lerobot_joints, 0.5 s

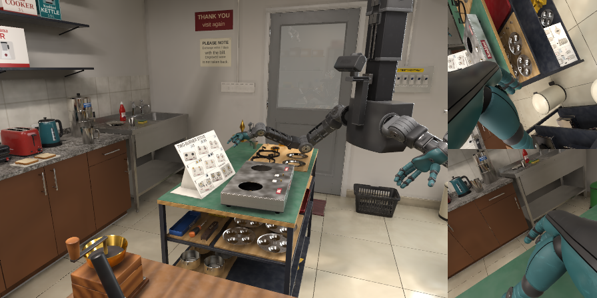R joints 25 33 -2 90 -1 -64 101, 692 -506 991, 77 13 -62, 18 -98 1, 59, tips 15 -4 124, 15 97 125, 6 44 75, -10 40 66. L joints 143 122 -105 103 -80 95 56, 346 642 1105, 71 29 -64, -3 92 38, 96, tips 15 12 123, 21 -106 124, 4 -106 125, -13 -107 122. Torso joints 338. Base. Camera 1228 1433 1496, -23 -94 -26, -97 24 0
{"right_j1.pos": 25.0, "right_j2.pos": 33.4, "right_j3.pos": -2.0, "right_j4.pos": 90.4, "right_j5.pos": -0.5, "right_j6.pos": -63.7, "right_j7.pos": 100.9, "right_grip.pos": 62, "right_thumb_x.pos": 15.2, "right_thumb_y.pos": -3.8, "right_thumb_z.pos": 124.2, "right_index_x.pos": 14.7, "right_index_y.pos": 97.4, "right_index_z.pos": 124.9, "right_middle_x.pos": 5.9, "right_middle_y.pos": 43.9, "right_middle_z.pos": 74.5, "right_ring_x.pos": -10.0, "right_ring_y.pos": 40.2, "right_ring_z.pos": 66.2, "left_j1.pos": 142.7, "left_j2.pos": 122.5, "left_j3.pos": -104.8, "left_j4.pos": 102.7, "left_j5.pos": -79.9, "left_j6.pos": 95.3, "left_j7.pos": 56.4, "left_grip.pos": 100, "left_thumb_x.pos": 15.1, "left_thumb_y.pos": 12.0, "left_thumb_z.pos": 123.1, "left_index_x.pos": 21.1, "left_index_y.pos": -105.7, "left_index_z.pos": 124.2, "left_middle_x.pos": 4.0, "left_middle_y.pos": -106.2, "left_middle_z.pos": 125.3, "left_ring_x.pos": -12.6, "left_ring_y.pos": -106.9, "left_ring_z.pos": 121.5, "t1.pos": 337.5, "forward.pos": 0.0, "left.pos": 0.0, "turn_left.pos": 0.0}

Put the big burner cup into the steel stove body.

{"right_j1.pos": 11.4, "right_j2.pos": 38.9, "right_j3.pos": 11.0, "right_j4.pos": 100.1, "right_j5.pos": 0.3, "right_j6.pos": -68.9, "right_j7.pos": 104.3, "right_grip.pos": 62, "right_thumb_x.pos": 14.4, "right_thumb_y.pos": -4.5, "right_thumb_z.pos": 123.9, "right_index_x.pos": 14.7, "right_index_y.pos": 97.6, "right_index_z.pos": 124.9, "right_middle_x.pos": 5.9, "right_middle_y.pos": 43.9, "right_middle_z.pos": 74.6, "right_ring_x.pos": -10.0, "right_ring_y.pos": 40.3, "right_ring_z.pos": 66.6, "left_j1.pos": 142.7, "left_j2.pos": 122.5, "left_j3.pos": -104.9, "left_j4.pos": 102.8, "left_j5.pos": -79.9, "left_j6.pos": 95.2, "left_j7.pos": 56.4, "left_grip.pos": 100, "left_thumb_x.pos": 15.0, "left_thumb_y.pos": 12.0, "left_thumb_z.pos": 123.1, "left_index_x.pos": 21.1, "left_index_y.pos": -105.7, "left_index_z.pos": 124.2, "left_middle_x.pos": 3.9, "left_middle_y.pos": -106.2, "left_middle_z.pos": 125.3, "left_ring_x.pos": -12.6, "left_ring_y.pos": -106.9, "left_ring_z.pos": 121.5, "t1.pos": 337.9, "forward.pos": -0.1, "left.pos": -0.1, "turn_left.pos": 0.0}
